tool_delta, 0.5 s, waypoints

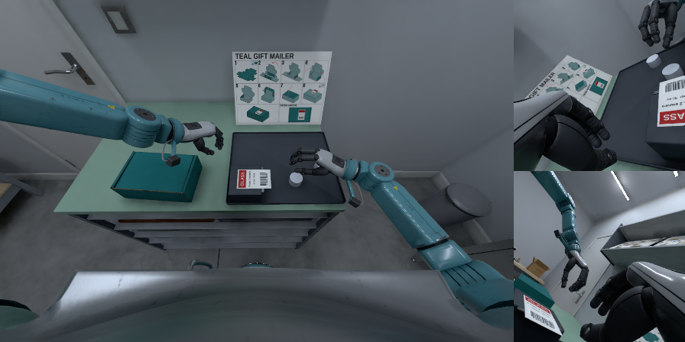R 124 442 316, -78 57 24, -52 -81 26, 24, tips 15 28 125, 21 66 125, 4 66 125. L -138 425 372, 15 98 14, -71 21 -68, 14, tips 15 -32 125, 21 -61 125, 4 -62 125. Base. Head 0 56. Camera 582, 0 83 56, 100 0 0

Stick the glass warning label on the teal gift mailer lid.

R513494523484528473501t500500500i500500501m500500500 L500500500500500500501t500500500i500500500m500500500 B500500500 E501499
